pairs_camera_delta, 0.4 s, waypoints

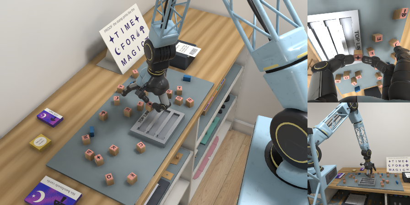R -15 5 1354, -12 64 76, -77 -55 33, 18, tips 0 -24 158, 30 105 171, 0 18 160, -30 108 169. Base. Camera 996, 0 -74 -67

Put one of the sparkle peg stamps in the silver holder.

position x=+27 y=-5 z=+18 rotation rx=+0.3 ry=-8.0 rz=-6.2 grip=-14 thumb thumb_x=+0 thumb_y=+2 thumb_z=-1 index index_x=+0 index_y=+0 index_z=+0 middle middle_x=+0 middle_y=-3 middle_z=-2 ring ring_x=+0 ring_y=-2 ring_z=+2 | base forward=+0 left=+0 turn_left=+0.0
